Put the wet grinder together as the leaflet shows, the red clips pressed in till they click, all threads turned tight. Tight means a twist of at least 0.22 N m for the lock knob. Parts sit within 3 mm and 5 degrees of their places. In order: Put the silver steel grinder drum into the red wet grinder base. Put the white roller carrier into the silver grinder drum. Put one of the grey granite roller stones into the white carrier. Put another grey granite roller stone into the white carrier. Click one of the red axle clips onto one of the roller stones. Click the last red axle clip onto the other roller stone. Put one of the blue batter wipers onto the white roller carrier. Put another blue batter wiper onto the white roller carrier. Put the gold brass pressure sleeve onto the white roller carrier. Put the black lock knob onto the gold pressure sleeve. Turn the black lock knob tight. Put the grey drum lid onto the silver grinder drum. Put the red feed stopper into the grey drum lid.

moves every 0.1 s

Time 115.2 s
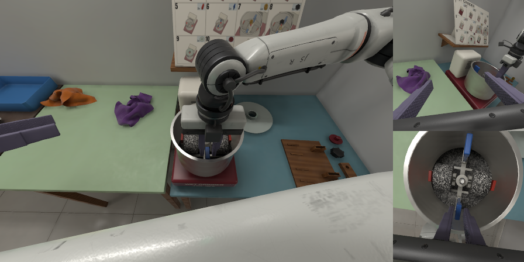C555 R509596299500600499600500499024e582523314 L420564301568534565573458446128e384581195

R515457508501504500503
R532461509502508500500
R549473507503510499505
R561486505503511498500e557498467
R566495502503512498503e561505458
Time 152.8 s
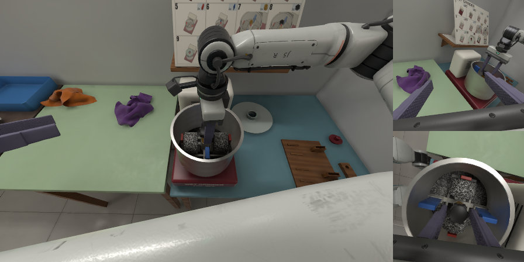C555 R509599318500600501492499600057e584530314 L420564301568534565573458446128e384581195

R500500500500443500500
R500500500499443500500
R500500499499443500500
R500500500500443500500
R500500500501443500500
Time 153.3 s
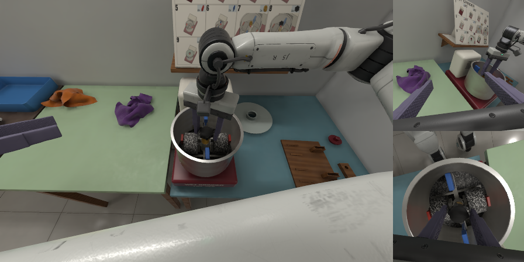C555 R509600318499600500404499529057e584532314 L420565301568534565573458446128e385581195

R500500500500443500500e499498500
R500500500500443500500
R500500500500442500500
R500500500500442500500
R500500500500447500460
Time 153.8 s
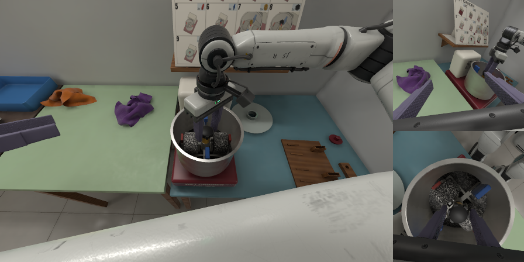C555 R509599318500600499430499428057e584531314 L420564301568534565573458446128e384581195

R500500500500467500460
R500500500500489500460
hold
R500500500500500500460
R500500500500500500490
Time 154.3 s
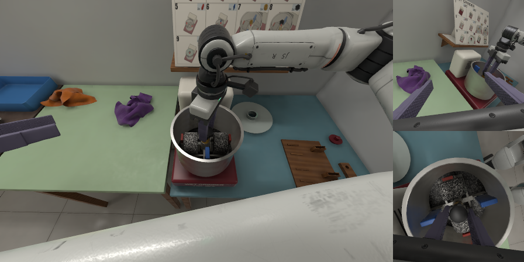C555 R509599318500600499454499411043e584532314 L420564301568534565573458446128e384581195

R500500500500500500490
R500500500500500500490
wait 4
R500500500500523499500
R500500500500546499500e501497500
R500500500500553499500
R500500500500553499500
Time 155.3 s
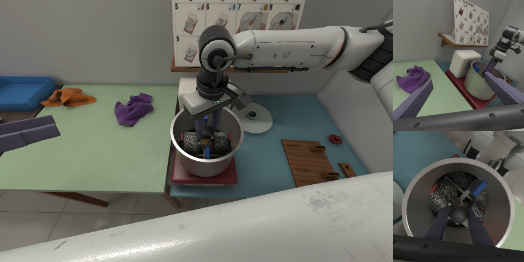C555 R509599318499600500410499457043e584531314 L420564301568534565573458446128e384581195

R500500500500553499500
R500500500500554499500e500495500
R500500500500554499500
R500500500500554499500
R500500500500554499500
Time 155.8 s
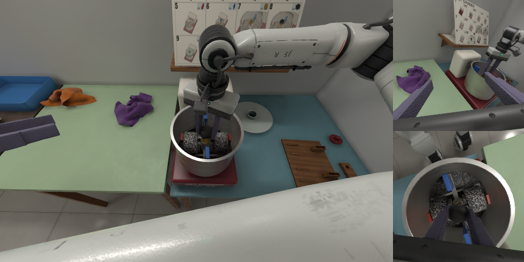C555 R509599318499600500411499546043e584530314 L420563301568534565573458446128e384581195

R500500500500554500500
R500500500500553500500
R500500500500553500500
R500500500500554500500e499494500
R500500500500554500500
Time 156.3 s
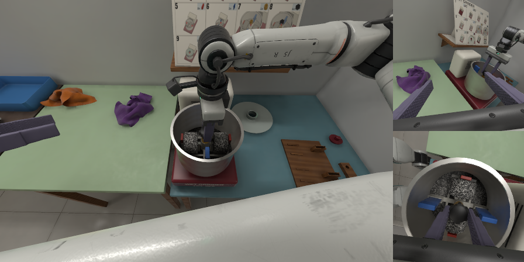C555 R509599318500600501503499600043e584529314 L420564301568534565573458446128e384581195

R500500500500554500500
R500500500500554500500
R500500500500554500500
R500500500500554500500
R500500500500554500500
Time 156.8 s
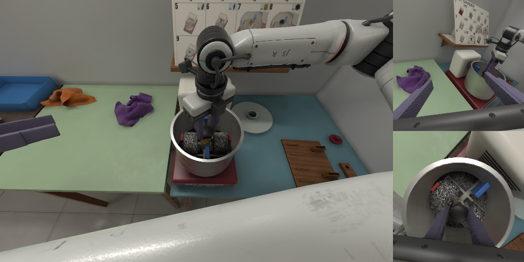C555 R509599318501600501581499558043e583528314 L420564301568534565573458446128e384581195

R500500500500553500500e499496500
R500500500500553500500
R500500500500552500500
R500500500500545500500
R500500500500536500500
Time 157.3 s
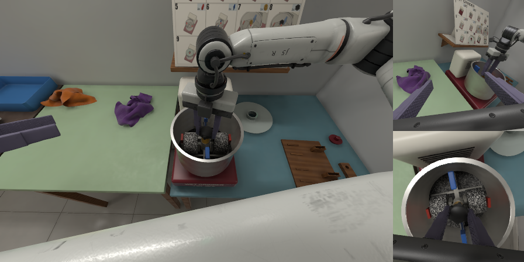C555 R509599318501600500592499461043e583527314 L420564301568534565573458446128e384581195

R500500500500527500500
R500500500500520500500
R500500500500512500500
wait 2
R500500500500502500515
hold
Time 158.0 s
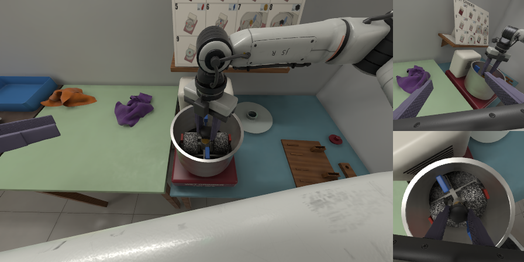C555 R509599318501600500580499440043e583527314 L420564301568534565573458446128e384581195

hold
hold
hold
hold
R500498500
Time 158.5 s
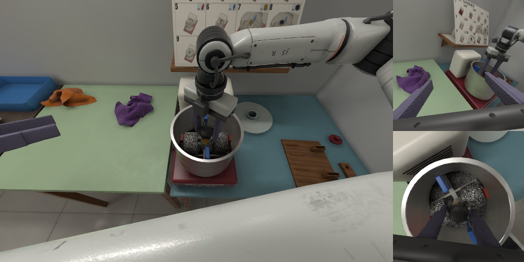C555 R509599318501600500579499439058e583527314 L420564301568534565573458446128e384581195

R500489500
R502479501501499500500
R514470508504494498500e510481494
R530467516507489496506e520478489
R544472524509486495500
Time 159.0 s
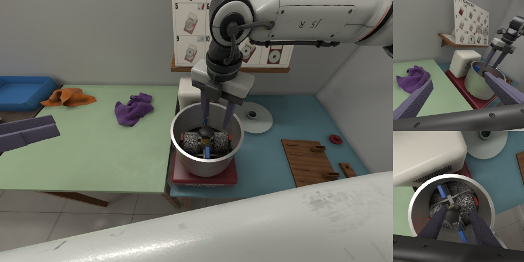C555 R518585323504600508586501449058e588520311 L420564301568534565573458446128e384581195

R554481530511484494511
R559489534513482494500
R559497535513481494505
R555510534513482495500
R551524532512484497504
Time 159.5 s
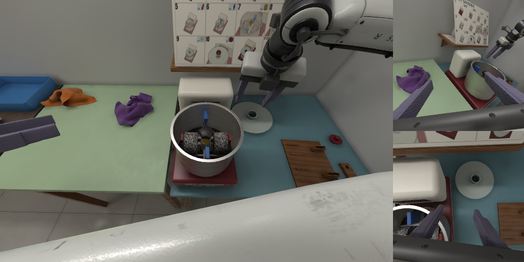C555 R549585341506594533598501480078e613523296 L420564301568534565573458446128e384581195

R546535530512486499500e537521461
R542542528511486499505
R537545528511486499500
R534547529511487499500
R529550530510488500500
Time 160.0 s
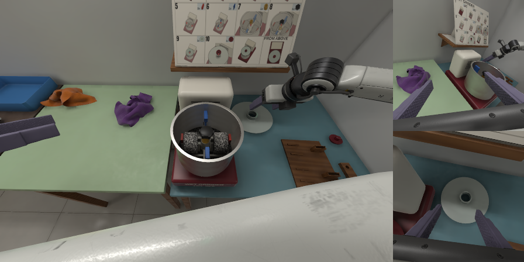C555 R570608357497586552600500506083e629534276 L420563301568534565573458446128e384581195

R523552532508490500500
R516551532506493500500
R508547529504496501503e488511520
R503536522502498501500e488508519
R499522515502499500500e490507515
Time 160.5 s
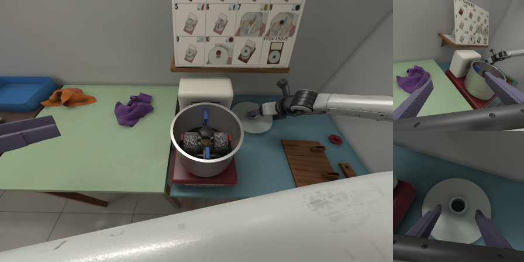C555 R577632371491581558599500516085e626541281 L420564301568534565573458446128e384581195

R498511508501499500500
hold
hold
hold
hold
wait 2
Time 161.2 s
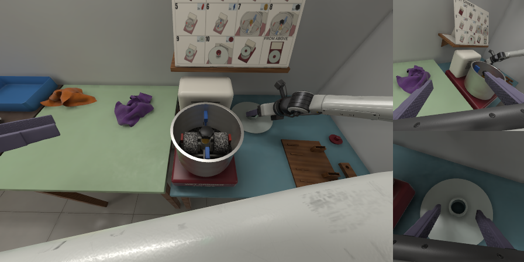C555 R577634373491581558599499517086e624541283 L420564301568534565573458446128e384581195

R499507505
R498514510500501501500
R498517512
R498517512
R498515511
